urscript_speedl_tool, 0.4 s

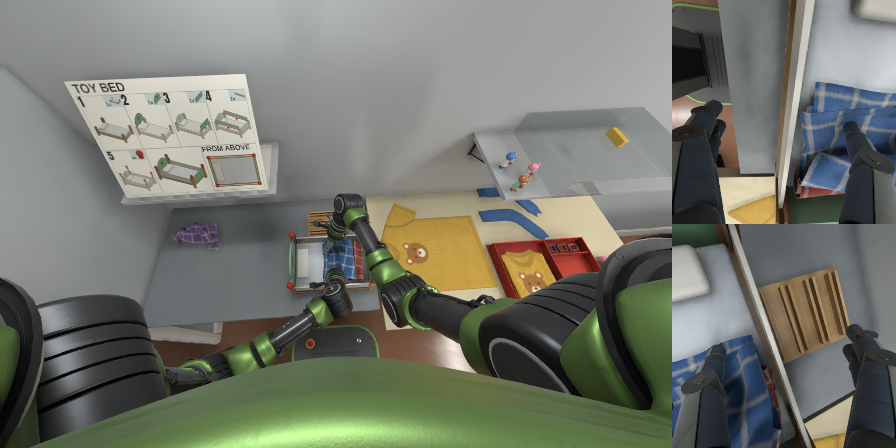R -31 885 429, -27 91 31, 17 -27 95, 126, tips 0 -75 146, 12 74 146, -12 74 146. L -2 906 216, 0 100 7, -6 -7 100, 126, tips 0 76 145, 12 -74 147, -12 -73 147. Base. Camera 975, 0 88 47, 100 0 0

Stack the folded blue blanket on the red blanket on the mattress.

speedl(in_tool([0.000, 0.000, 0.000, 0.00, 0.00, 0.00]), a=5) # right
rq_move(0) # right
set_thumb([0.000, 0.000, 0.000]) # right
set_index([0.000, 0.000, 0.000]) # right
set_middle([0.000, 0.000, 0.000]) # right
speedl(in_tool([0.014, -0.026, -0.003, 0.00, 0.00, 0.00]), a=5) # left
rq_move(17) # left
set_thumb([0.000, -0.002, 0.003]) # left
set_index([0.000, 0.000, 0.000]) # left
set_middle([0.000, 0.000, 0.000]) # left
set_base([0.000, 0.000, 0.000])
